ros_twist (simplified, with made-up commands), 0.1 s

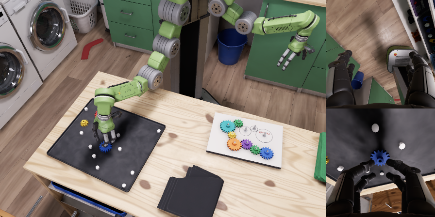R 283 -718 66, 5 -25 -97, 98 20 0, 26, tips 18 -21 146, 18 21 146, -18 21 147, -18 -21 147. L 397 349 97, 0 0 -100, 0 -100 0, 126, tips 18 74 147, 18 -74 147, -18 -74 147, -18 74 147. Base. Camera 1037 -808 1148, -55 30 -78, 52 85 -4

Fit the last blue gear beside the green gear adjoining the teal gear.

right_twist: {linear: {x: 0.006, y: -0.069, z: -0.069}, angular: {x: 0.00, y: 0.00, z: 0.00}}
right_gripper: {position: 0.026}
right_thumb: {thumb_x: 0.000, thumb_y: 0.000, thumb_z: 0.000}
right_index: {index_x: 0.000, index_y: 0.000, index_z: 0.000}
right_middle: {middle_x: 0.000, middle_y: 0.000, middle_z: 0.000}
right_ring: {ring_x: 0.000, ring_y: 0.000, ring_z: 0.000}
left_twist: {linear: {x: 0.000, y: 0.000, z: 0.000}, angular: {x: 0.00, y: 0.00, z: 0.00}}
left_gripper: {position: 0.126}
left_thumb: {thumb_x: 0.000, thumb_y: 0.000, thumb_z: 0.000}
left_index: {index_x: 0.000, index_y: 0.000, index_z: 0.000}
left_middle: {middle_x: 0.000, middle_y: 0.000, middle_z: 0.000}
left_ring: {ring_x: 0.000, ring_y: 0.000, ring_z: 0.000}
cmd_vel: {linear: {x: 0.000, y: 0.000}, angular: {z: 0.00}}
